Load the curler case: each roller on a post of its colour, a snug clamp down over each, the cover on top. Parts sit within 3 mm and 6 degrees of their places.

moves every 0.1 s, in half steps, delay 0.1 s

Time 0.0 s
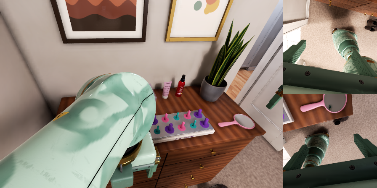C540 R657600360500600499598500521110e701568307 L494584280500600501598500521110e478521209

hold
B501501499
B504503495
L500500500 B509505490
B514508485
B517510481
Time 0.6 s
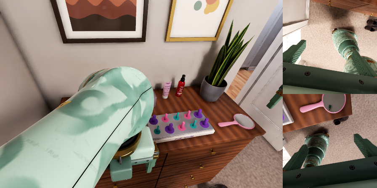C540 R658600360500600500598500518110e700569307 L494584284500600501598500519110e477521213

B521512477
R500498498 B524513473
B526515471
B527516470
B528516468
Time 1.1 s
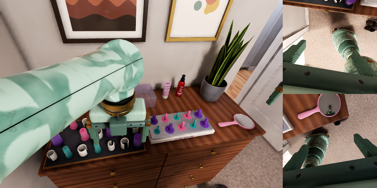C540 R662600365500600500600500509110e699568308 L491584305500600501600500509110e467521235

B528516468
B528516469
B527515471
B524514473
B521512476
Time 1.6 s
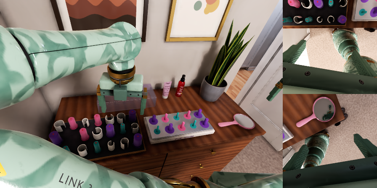C540 R667600370500600499600500497110e697568308 L490584331500600501600500497110e459521264

B518510479
B515509483
B511507488
B506504493
hold
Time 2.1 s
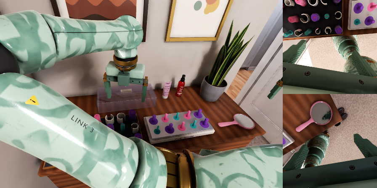C540 R670600373500600499600500490110e696568309 L491584345500600501600500490110e455521282

hold
hold
hold
hold
hold
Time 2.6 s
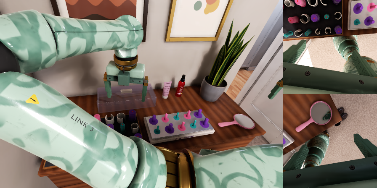C540 R670600372500600499599500490110e696568309 L492584345500600501600500490110e455521283

hold
hold
L494502499500498500500
L486506498500496498500
L475510494501492496500
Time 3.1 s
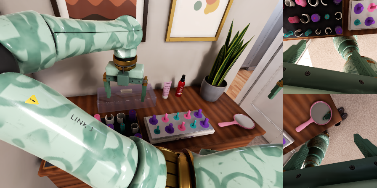C540 R670600372500600499599500490110e696568309 L491584345500600501600500491110e455522283

L465518490503490496500
L460526487503488494500e466542474
L458536485499486492500e460554475
L460546483497486491500e459562477
L467556482497488491500e461570481
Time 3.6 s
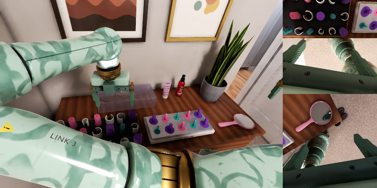C540 R670600372500600499599500490110e696569309 L480592342507600502600493502110e446532276

L480566484497492491500e460580487
L494572487496496489500e464586500
L510576492495500491500e469588513
L527576498495506493500e475588528
L540572503497512495500e483584540
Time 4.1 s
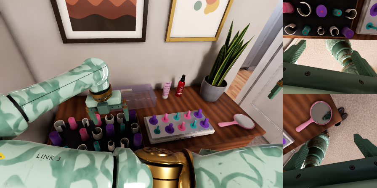C540 R670600372500600500599500490110e696568309 L478612339516599499598484507110e436554275

L552566505498518498500e491578551
L558558506498520500500e499566563
L557548508501522504500
L555538509503524507500e510542569
L551530509505524509500e515530567
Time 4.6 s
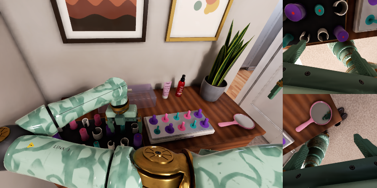C540 R670600372500600499599500490110e696569309 L493629341515599495598484489110e434574290

L543524509506524511500e517510564
L535518508506522513500e518502558
L527512507506518511500e517498545
L519508505507514509500e514496535
L514504502505510507500e512494526
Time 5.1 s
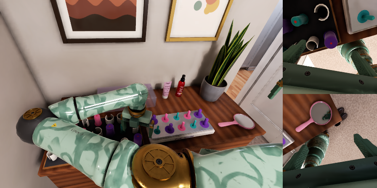C540 R670600372500600499599500490110e696568309 L503634344504600498595496469110e439578307

L508502501503508505500e507498515
L504500501e507498509
hold
hold
hold
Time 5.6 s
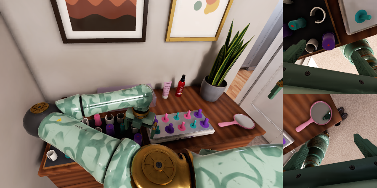C540 R670600372500600499599500490110e696569309 L505635344500600500594500465110e441577311

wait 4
L498500498500500500460
L498500498500500500460
L500498498502500500460
L500498500502500500478
hold
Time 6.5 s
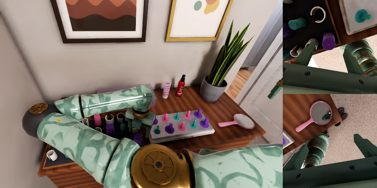C540 R670600372500600499599500490110e696569309 L505635344500600500594500465054e441577310

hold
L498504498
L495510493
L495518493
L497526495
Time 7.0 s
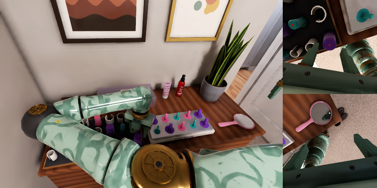C540 R670600372500600499599500490110e696569309 L504636343500600500594500465052e441577309

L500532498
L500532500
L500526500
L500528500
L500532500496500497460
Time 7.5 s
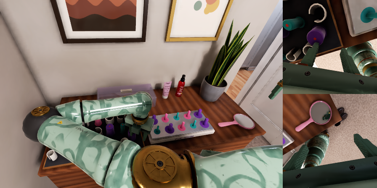C540 R671600371500600500599500490110e696568309 L504642343498600502594502465052e441579310

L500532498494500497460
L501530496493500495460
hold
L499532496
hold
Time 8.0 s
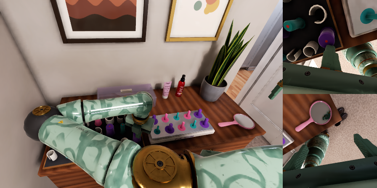C540 R671600371500600500599500490110e696569309 L504641344498600503593503465000e441579310

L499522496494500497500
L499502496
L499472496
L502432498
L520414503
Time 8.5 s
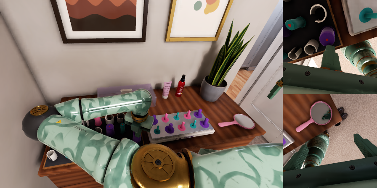C540 R670600372500600499599500490110e696569309 L504637343500600501594500465000e441579309

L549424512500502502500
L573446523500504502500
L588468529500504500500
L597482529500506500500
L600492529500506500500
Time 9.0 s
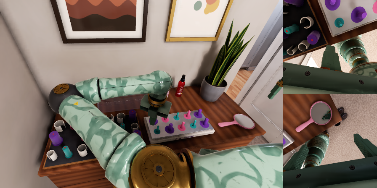C540 R670600372500600499599500490110e696568309 L522622349499600501593501462000e451571326

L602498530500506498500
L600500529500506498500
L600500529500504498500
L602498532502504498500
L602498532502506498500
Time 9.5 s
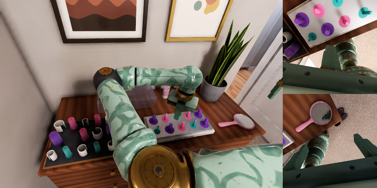C540 R670600372500600500599500490110e696568309 L550621357499600500591501458000e476568346

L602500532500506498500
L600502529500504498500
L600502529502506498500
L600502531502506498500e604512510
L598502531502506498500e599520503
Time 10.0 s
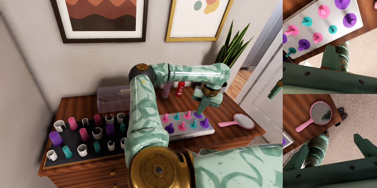C540 R670600372500600499599500490110e696568309 L578621366499600500588501453000e504568354

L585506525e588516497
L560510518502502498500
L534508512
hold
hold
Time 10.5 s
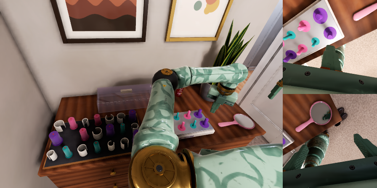C540 R670600372500600500599500490110e696568309 L595623371499600500587501451000e525571353

hold
L500500500
L492500499500500500540
L473502493500500500540
L447504487500502500540
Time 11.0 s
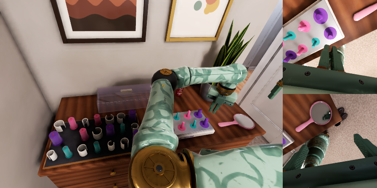C540 R671600372500600499599500490110e696568309 L593623371500600501587501451021e525571354

L424506481500502500515
L409508476
L403508475498502500500
L403508475e402510489
L403508473e406512482
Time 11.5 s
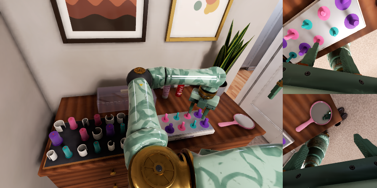C540 R670600372500600500599500490110e696569309 L571625366500600501586500449052e502572354

L403508475498502502500e405508474
L401508475e406510468
L401510473500502502500
L403510475
L403508475
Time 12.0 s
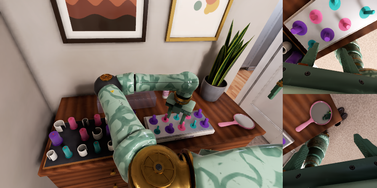C540 R670600372500600499599500490110e696569309 L544628359500600501585500448052e476575346

L403508475498502502500
L403508475
L403510475
L405514475500502500500
L409520476
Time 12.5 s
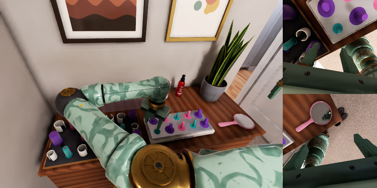C540 R670600372500600499599500490110e696569309 L517631352500600501585500447052e452577328

L424524481500502502500
L453526488
L477520494
L492510499
L498502500
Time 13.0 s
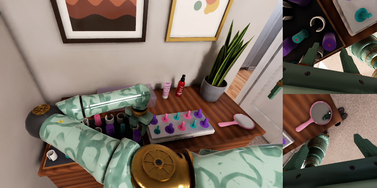C540 R670600372500600499599500490110e696569309 L503637348500600501584501446052e441579311

hold
hold
L498508500
L498520498
L500528498
L500532500
